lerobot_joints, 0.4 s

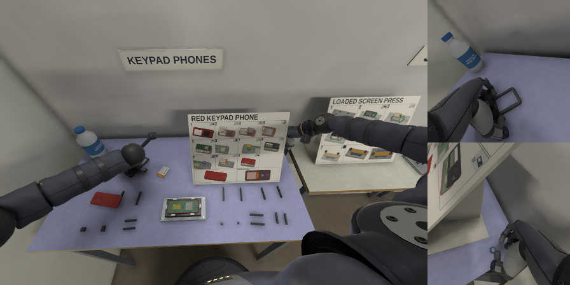R joints 55 81 -82 87 117 -33 -41, 485 -458 24, -4 9 -100, 89 46 0, 9, tips 18 30 107, 18 65 108, 6 43 74, -10 40 66, -21 39 60. L joints 64 28 -90 86 30 -82 111, 605 158 -3, 7 -7 -100, -75 -67 0, 30, tips 15 -16 107, 16 -79 108, 6 -44 74, -10 -40 66, -22 -39 59. Torso joints 698. Base. Head -19 49. Camera 123 -26 608, 62 -21 -75, -32 -95 0
{"right_j1.pos": 54.7, "right_j2.pos": 80.6, "right_j3.pos": -82.0, "right_j4.pos": 86.5, "right_j5.pos": 117.5, "right_j6.pos": -32.7, "right_j7.pos": -41.4, "right_grip.pos": 10, "right_thumb_x.pos": 17.6, "right_thumb_y.pos": 29.7, "right_thumb_z.pos": 106.6, "right_index_x.pos": 17.8, "right_index_y.pos": 64.5, "right_index_z.pos": 107.7, "right_middle_x.pos": 6.3, "right_middle_y.pos": 43.2, "right_middle_z.pos": 74.1, "right_ring_x.pos": -9.5, "right_ring_y.pos": 39.8, "right_ring_z.pos": 66.3, "right_little_x.pos": -20.9, "right_little_y.pos": 38.5, "right_little_z.pos": 59.6, "left_j1.pos": 64.2, "left_j2.pos": 28.5, "left_j3.pos": -89.9, "left_j4.pos": 86.0, "left_j5.pos": 30.2, "left_j6.pos": -82.1, "left_j7.pos": 111.0, "left_grip.pos": 32, "left_thumb_x.pos": 15.3, "left_thumb_y.pos": -15.8, "left_thumb_z.pos": 107.1, "left_index_x.pos": 15.7, "left_index_y.pos": -78.8, "left_index_z.pos": 108.3, "left_middle_x.pos": 6.3, "left_middle_y.pos": -43.6, "left_middle_z.pos": 74.1, "left_ring_x.pos": -10.0, "left_ring_y.pos": -40.2, "left_ring_z.pos": 65.6, "left_little_x.pos": -21.7, "left_little_y.pos": -39.4, "left_little_z.pos": 59.4, "t1.pos": 698.0, "forward.pos": 0.0, "left.pos": 0.0, "turn_left.pos": 0.0, "pan.pos": -18.9, "tilt.pos": 48.7}

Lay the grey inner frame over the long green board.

{"right_j1.pos": 54.8, "right_j2.pos": 80.5, "right_j3.pos": -82.0, "right_j4.pos": 86.5, "right_j5.pos": 117.3, "right_j6.pos": -32.9, "right_j7.pos": -41.2, "right_grip.pos": 10, "right_thumb_x.pos": 17.6, "right_thumb_y.pos": 29.5, "right_thumb_z.pos": 106.6, "right_index_x.pos": 17.7, "right_index_y.pos": 65.0, "right_index_z.pos": 107.6, "right_middle_x.pos": 6.3, "right_middle_y.pos": 43.2, "right_middle_z.pos": 74.2, "right_ring_x.pos": -9.6, "right_ring_y.pos": 39.8, "right_ring_z.pos": 66.0, "right_little_x.pos": -20.6, "right_little_y.pos": 38.6, "right_little_z.pos": 59.7, "left_j1.pos": 64.0, "left_j2.pos": 28.3, "left_j3.pos": -90.1, "left_j4.pos": 85.5, "left_j5.pos": 30.0, "left_j6.pos": -81.9, "left_j7.pos": 111.0, "left_grip.pos": 11, "left_thumb_x.pos": 16.1, "left_thumb_y.pos": -22.5, "left_thumb_z.pos": 105.1, "left_index_x.pos": 16.5, "left_index_y.pos": -71.7, "left_index_z.pos": 106.2, "left_middle_x.pos": 6.3, "left_middle_y.pos": -43.7, "left_middle_z.pos": 71.1, "left_ring_x.pos": -10.0, "left_ring_y.pos": -40.2, "left_ring_z.pos": 62.6, "left_little_x.pos": -20.7, "left_little_y.pos": -39.4, "left_little_z.pos": 56.4, "t1.pos": 697.6, "forward.pos": 0.0, "left.pos": 0.0, "turn_left.pos": 0.0, "pan.pos": -18.8, "tilt.pos": 48.7}
